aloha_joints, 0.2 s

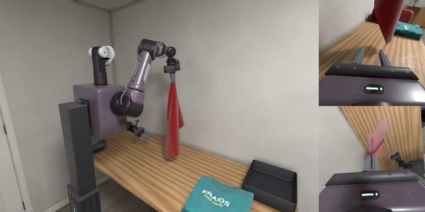R joints 157 2 -146 70 -67 68 73, 556 -122 663, 20 0 -98, -92 35 -19, 3. L joints 67 52 -121 87 23 27 -114, 519 104 179, 36 -88 -31, -93 -38 0, 44. Torso joints 885. Base. Camera -413 -844 779, 73 64 -24, 66 -75 0
[1.170, 0.903, -2.117, 1.511, 0.399, 0.480, -1.989, 0.40, 2.745, 0.036, -2.541, 1.219, -1.177, 1.191, 1.272, 0.03, 0.885, 0.000, 0.000, 0.000]

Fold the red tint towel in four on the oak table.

[1.170, 0.903, -2.117, 1.512, 0.399, 0.480, -1.989, 0.40, 2.746, 0.036, -2.542, 1.219, -1.177, 1.192, 1.269, 0.00, 0.885, 0.000, 0.000, 0.000]
